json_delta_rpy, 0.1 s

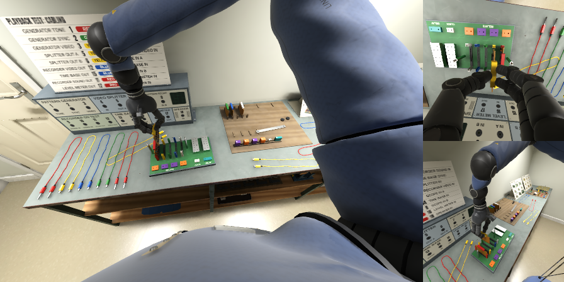R 621 209 225, 0 -1 -100, -7 100 -1, 5, tips 0 -14 175, 15 13 177, -15 13 177. Base. Head -7 52. Camera 132 -10 713, 61 -7 -79, -12 -99 0

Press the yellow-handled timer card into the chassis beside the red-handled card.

{"arm": {"position": {"x": 0.0, "y": -0.3, "z": -1.3}, "grip": 0.00}}
